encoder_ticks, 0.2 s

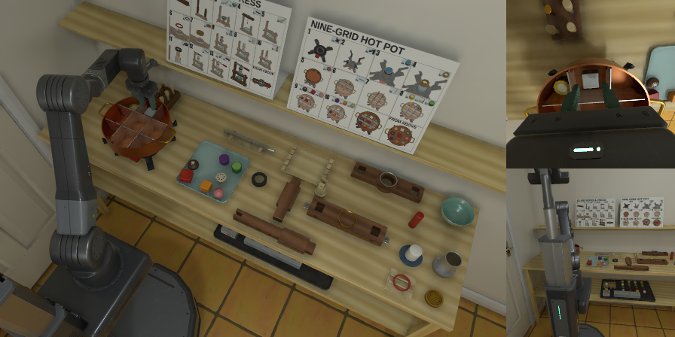R joints -23 47 63 0 70 23, 643 176 172, 0 0 -100, 0 -100 0, 42. Torso joints 441. Base. Camera -96 -641 1336, 48 24 -85, 44 -90 0
1788,2588,2763,2051,2840,2309,42,441,0,0,2048

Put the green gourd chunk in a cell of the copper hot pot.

1799,2577,2750,2051,2867,2306,55,441,0,0,2048
